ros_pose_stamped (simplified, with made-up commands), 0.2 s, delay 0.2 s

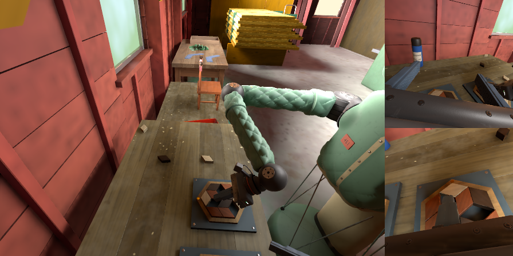R 738 159 55, 78 -6 -62, -8 -100 0, 0. L 699 444 239, 85 -51 -11, -52 -84 -12, 110. Base. Camera 857 552 657, -4 -81 -59, -100 3 3
right_pose: {position: {x: 0.7383, y: 0.1594, z: 0.0553}, orientation: {x: 0.899, y: -0.033, z: 0.436, w: 0.018}}
right_gripper: {position: 0.0000}
left_pose: {position: {x: 0.6990, y: 0.4445, z: 0.2394}, orientation: {x: 0.704, y: -0.242, z: 0.653, w: 0.138}}
left_gripper: {position: 0.1100}
base: {forward: 0.0000, left: 0.0000, turn_left: 0.000}

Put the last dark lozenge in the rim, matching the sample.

right_pose: {position: {x: 0.7381, y: 0.1590, z: 0.0656}, orientation: {x: 0.899, y: -0.033, z: 0.436, w: 0.018}}
left_pose: {position: {x: 0.6988, y: 0.4442, z: 0.2387}, orientation: {x: 0.704, y: -0.243, z: 0.653, w: 0.137}}
